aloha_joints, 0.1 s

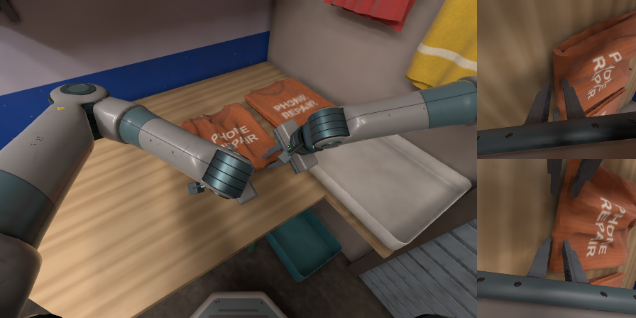R joints 96 42 -113 129 -126 54 -22, 552 -98 834, 37 33 -87, 74 45 49, 24. L joints 82 15 -100 135 43 -100 55, 492 -8 839, 57 -9 -82, 75 46 47, 24. Torso joints 627. Base. Head 0 50. Camera 132 -1 1347, 64 0 -77, 0 -100 0
[1.423, 0.266, -1.737, 2.358, 0.746, -1.751, 0.952, 0.19, 1.673, 0.728, -1.965, 2.260, -2.191, 0.946, -0.392, 0.19, 0.627, 0.000, 0.000, 0.000, 0.000, 0.873]

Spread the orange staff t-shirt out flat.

[1.463, 0.311, -1.629, 2.357, 0.908, -1.699, 0.911, 0.34, 1.722, 0.721, -1.966, 2.256, -2.077, 0.961, -0.433, 0.35, 0.627, 0.000, 0.000, 0.000, 0.000, 0.873]
